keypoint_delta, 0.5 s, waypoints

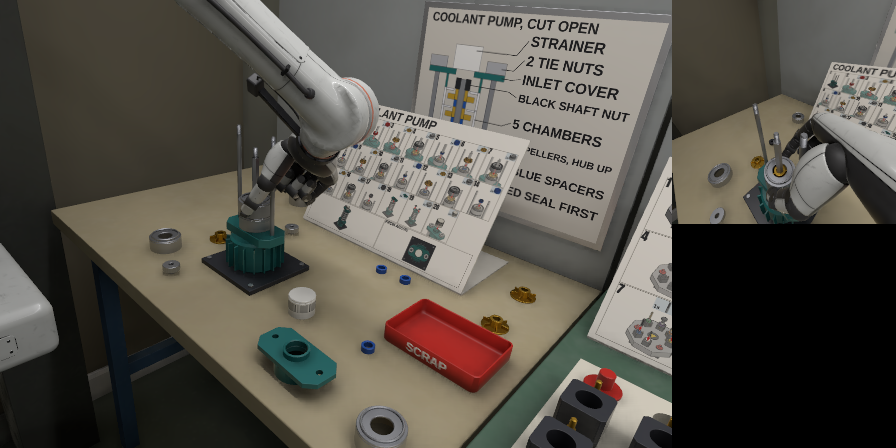R -115 320 784, -57 81 15, 25 0 97, 34, tips 22 29 176, 22 104 178, 9 64 89, -14 61 80, -31 59 72. Base. Camera 457, 3 41 91, 100 -7 0

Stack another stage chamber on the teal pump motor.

R500500500497499488503500512t500490500i500508500m500499508r500500505l500499502 B500500500
